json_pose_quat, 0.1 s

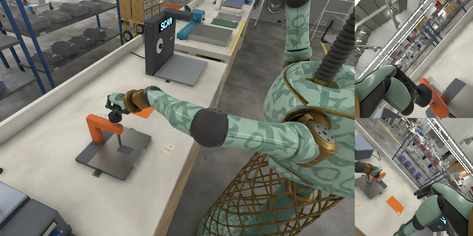R 341 -75 550, 0 0 -100, 100 0 0, 81, tips 13 -10 103, 18 89 104, 3 90 105. L 596 149 210, 33 -2 -94, -94 6 -33, 0, tips 17 -37 68, 15 -39 104, 5 -36 63. Camera 257 555 659, 22 -71 -67, -93 -36 8
{"right": {"position": [0.341, -0.075, 0.550], "rotation": [0.001, 0.707, 0.707, 0.000], "gripper": 0.081, "thumb": [0.013, -0.010, 0.103], "index": [0.018, 0.089, 0.104], "middle": [0.003, 0.090, 0.105]}, "left": {"position": [0.596, 0.149, 0.210], "rotation": [0.116, -0.673, 0.720, -0.124], "gripper": 0.000, "thumb": [0.017, -0.037, 0.068], "index": [0.015, -0.039, 0.104], "middle": [0.005, -0.036, 0.063]}}

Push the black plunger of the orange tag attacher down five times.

{"right": {"position": [0.342, -0.075, 0.549], "rotation": [0.000, 0.707, 0.707, -0.001]}, "left": {"position": [0.595, 0.150, 0.191], "rotation": [0.113, -0.673, 0.720, -0.121], "index": [0.014, -0.040, 0.105]}}
